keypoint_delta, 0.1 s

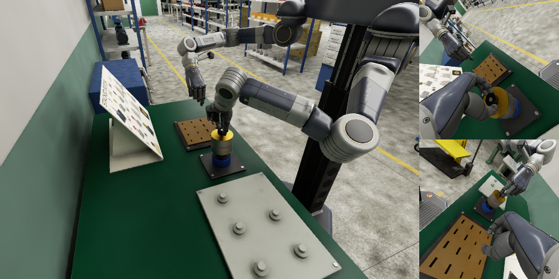R -47 409 881, 0 100 0, 35 0 -94, 14, tips 15 27 124, 15 67 125, 6 43 74, -10 40 66, -21 39 59. L 42 409 647, 0 100 -1, 24 -1 -97, 26, tips 16 -27 124, 23 -67 125, 6 -68 125, -10 -41 57, -22 -41 52. Base. Camera 564, -1 58 82, 100 1 0

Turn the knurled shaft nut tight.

R500500500501500496498500504t500500500i500500500m500500499l500500500 L499501500481500516518499486t498492498i500504499m500504498r500500500l500500500 B500500500
